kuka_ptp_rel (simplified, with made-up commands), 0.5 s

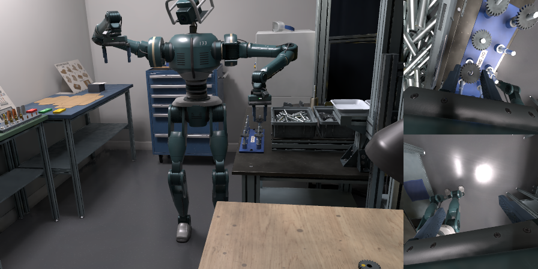R joints -1 108 31 117 -60 107 -144, 309 -368 1227, 0 0 -100, 0 -100 0, 110. L joints 84 76 -105 116 -104 69 45, 385 347 921, 8 0 -100, 3 -100 0, 41. Torso joints 461. Base. Camera 2158 184 1410, -95 -7 -30, -6 100 -4

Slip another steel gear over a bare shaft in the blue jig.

L: PTP_REL {A1 -0.88, A2 -0.83, A3 -0.38, A4 -0.98, A5 0.56, A6 0.18, A7 -0.26}
L: GRIP(31.0)
